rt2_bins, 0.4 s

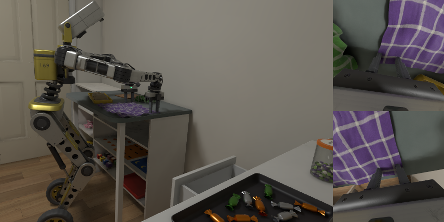R 542 -163 814, -1 0 -100, 93 37 -1, 39. L 432 121 814, 0 -1 -100, -93 -37 0, 39. Base. Camera 161 -1490 1142, 32 92 -23, 95 -31 7

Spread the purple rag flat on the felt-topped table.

0 133 129 128 128 128 128 163 132 129 128 128 128 128 164 128 128 128
